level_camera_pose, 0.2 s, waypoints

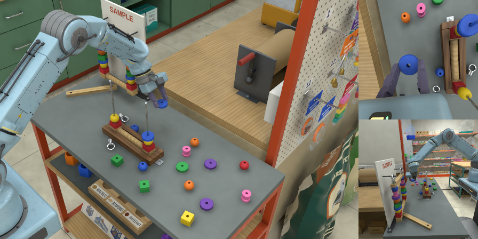R -64 833 1061, 39 86 -31, -63 1 -78, 38. Camera 963, 1 65 76, 100 -2 0
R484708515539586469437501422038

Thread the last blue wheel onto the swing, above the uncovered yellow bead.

R469691515540587470439500421000
